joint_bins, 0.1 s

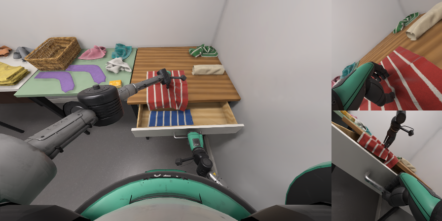R joints -25 25 -29 108 -62 -32 81, 346 -135 712, 43 2 -90, 90 4 43, 0, tips 17 44 124, 21 53 126, 7 47 123, -13 50 122, -28 60 109. L joints 69 -3 -86 32 28 -37 62, 695 -16 821, 20 -2 -98, -98 6 -20, 45, tips 15 -17 124, 21 -77 126, 4 -77 126, -13 -78 121, -28 -80 109. Torso joints 304. Base. Head 0 52. Camera 104 0 1349, 57 0 -82, 0 -100 0

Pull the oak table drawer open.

125 128 128 129 125 128 130 0 128 128 128 128 128 128 128 128 128 128 128 128 128 128 128 128 128 128 128 128 128 128 122 128 128 128 128 128 128 128 128 128 128 128 128 128 128 128 128 128 128 128 128 128
